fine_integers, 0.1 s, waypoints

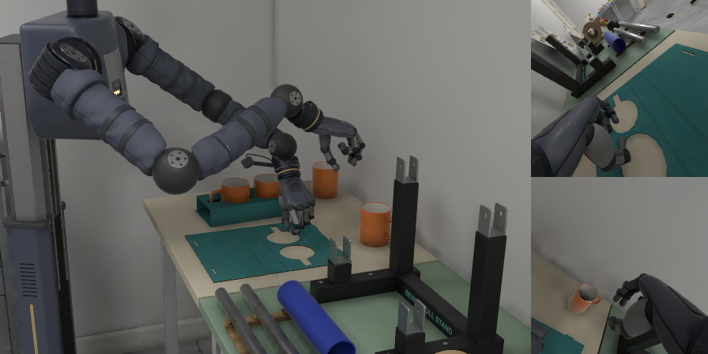R 667 -46 1091, 23 11 -97, 88 40 26, 26, tips 15 26 125, 24 67 126, 6 67 125, -10 40 66, -21 39 60. L 543 10 883, 0 0 -100, -42 91 0, 14, tips 17 -27 107, 18 -68 107, 6 -43 75, -10 -40 66, -21 -39 59. Base. Camera 645 -1746 1622, -9 94 -32, 100 10 0
66711,-4617,109093,16078,25135,3318,2604,1501,2611,12454,2372,6739,12568,602,6691,12539,-966,4040,6635,-2089,3933,5984,54271,1030,88345,-6676,30651,-29,1398,1698,-2655,10675,1758,-6786,10739,609,-4318,7458,-967,-4014,6646,-2136,-3941,5947,0,0,0

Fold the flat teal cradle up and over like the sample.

66634,-4752,109067,16113,25186,3153,2557,1510,2623,12453,2387,6670,12580,599,6708,12546,-972,4060,6630,-2065,3931,5889,54220,951,86645,-6808,30660,-113,1372,1770,-2633,10604,1758,-6792,10736,606,-4319,7468,-979,-4015,6590,-2140,-3936,5864,-3,0,3
